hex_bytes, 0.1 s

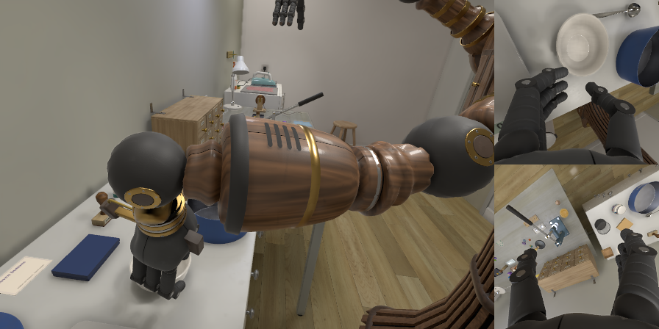R 134 -73 943, 0 100 0, -51 0 -86, 126, tips 0 -75 145, 23 74 147, 0 74 147, -23 74 147. L -93 336 338, -2 92 39, 39 -36 85, 28, tips 0 24 145, 23 -22 147, 0 -22 147, -23 -22 147. Camera 1274, 3 40 91, 100 -7 0

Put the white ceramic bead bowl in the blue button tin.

8008008008008008000008008008008008008008008008008008008008517C97F485284A72CC74800800800800800800800800800800800800
